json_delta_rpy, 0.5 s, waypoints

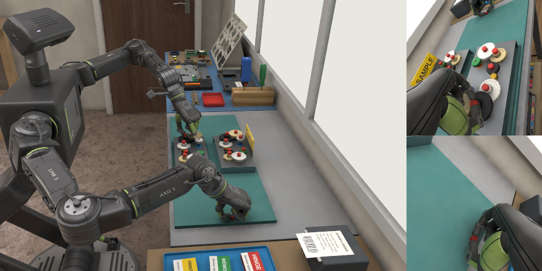R 576 -325 10, -1 0 -100, 99 17 -1, 2, tips 18 34 106, 19 57 108, 6 45 63, -10 43 56, -22 42 51. L 470 60 64, 1 -1 -100, -65 76 -2, 2, tips 18 -34 106, 19 -57 107, 7 -45 63, -10 -44 55, -22 -42 50. Base. Camera 401 -1081 715, 10 87 -49, 99 -10 2

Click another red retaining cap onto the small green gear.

{"right": {"position": {"x": 1.7, "y": -0.4, "z": -1.5}, "rotation": {"roll": 0.0, "pitch": 0.1, "yaw": 0.0}, "grip": 0.00, "thumb": {"thumb_x": 0.5, "thumb_y": 4.9, "thumb_z": -2.1}, "index": {"index_x": 0.4, "index_y": -4.7, "index_z": -3.2}, "middle": {"middle_x": 0.0, "middle_y": 0.0, "middle_z": -0.1}, "ring": {"ring_x": -0.3, "ring_y": -0.6, "ring_z": 0.2}, "little": {"little_x": 0.4, "little_y": 0.0, "little_z": 0.2}}, "left": {"position": {"x": -1.1, "y": 1.1, "z": 3.4}, "rotation": {"roll": 0.6, "pitch": 0.9, "yaw": -0.1}, "grip": 0.00, "thumb": {"thumb_x": 1.8, "thumb_y": -21.5, "thumb_z": -12.2}, "index": {"index_x": 4.0, "index_y": 19.6, "index_z": -13.2}, "middle": {"middle_x": 0.0, "middle_y": 0.0, "middle_z": -0.5}, "ring": {"ring_x": -0.2, "ring_y": 0.7, "ring_z": 0.5}, "little": {"little_x": 0.4, "little_y": 0.0, "little_z": 0.1}}, "base": {"forward": 0.1, "left": -0.1, "turn_left": 0.0}}
